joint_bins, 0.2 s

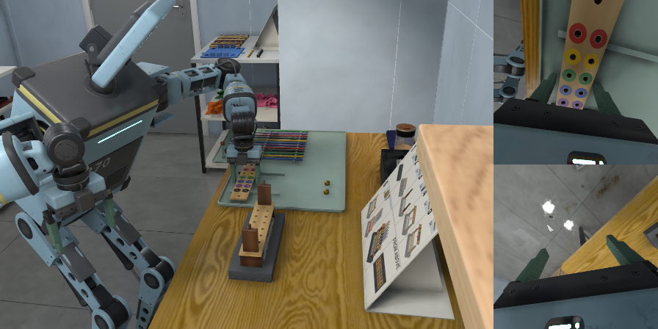R joints 141 74 -86 129 -73 103 -108, 379 -329 233, 0 0 -100, 25 97 0, 110. L joints 120 82 -107 134 76 -76 -16, 351 357 22, 0 0 -100, 94 34 0, 69. Torso joints 321. Base. Camera 1135 -871 804, -48 76 -45, 86 51 -5

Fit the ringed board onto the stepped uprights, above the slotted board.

128 128 128 128 128 128 128 255 128 128 128 128 128 128 128 76 128 128 128 128
